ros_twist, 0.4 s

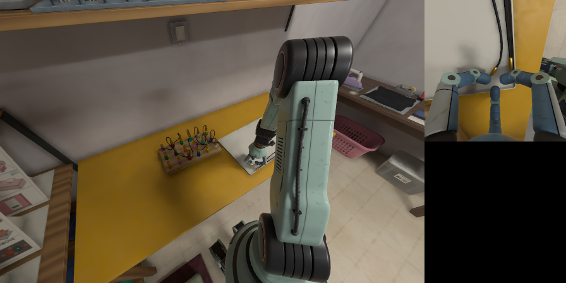R 272 -268 43, -1 1 -100, -77 64 1, 18, tips 0 -17 133, 15 9 132, -14 8 133. Base. Head -34 49. Camera 38 166 713, 55 -37 -75, -56 -83 0

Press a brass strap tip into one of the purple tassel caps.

twist: {linear: {x: 0.000, y: -0.001, z: -0.037}, angular: {x: 0.00, y: 0.01, z: -0.03}}
gripper: {position: 0.017}
thumb: {thumb_x: 0.000, thumb_y: 0.000, thumb_z: 0.000}
index: {index_x: 0.000, index_y: 0.000, index_z: 0.000}
middle: {middle_x: 0.000, middle_y: 0.000, middle_z: 0.000}
cmd_vel: {linear: {x: 0.000, y: 0.000}, angular: {z: 0.000}}
head: {pan: 0.00, tilt: 0.00}
